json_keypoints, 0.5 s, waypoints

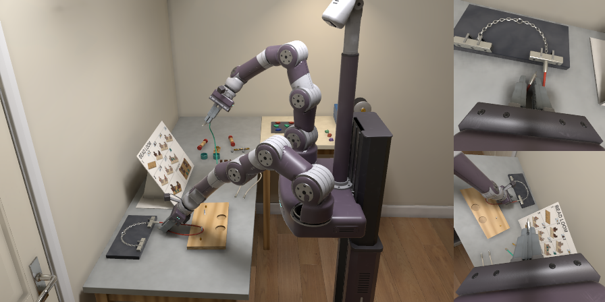R 433 -301 410, 60 29 -75, 80 -26 54, 3. L 614 -88 21, 69 -2 -73, -3 -100 -1, 17. Base. Camera 226 1294 1021, 8 -90 -43, -100 -7 -4
{"right": {"points": [361.0, -336.0, 499.0, 423.9, -298.4, 403.3, 442.3, -304.3, 415.8]}, "left": {"points": [532.0, -85.9, 108.0, 613.7, -106.4, 20.6, 614.9, -69.4, 20.9]}, "base": [0.0, 0.0, 0.000]}

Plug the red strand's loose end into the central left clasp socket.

{"right": {"points": [361.7, -336.3, 498.7, 425.8, -299.1, 403.8, 441.8, -304.2, 414.7]}, "left": {"points": [531.2, -85.7, 103.8, 614.1, -99.2, 17.3, 614.8, -76.7, 17.4]}, "base": [0.0, 0.1, 0.000]}
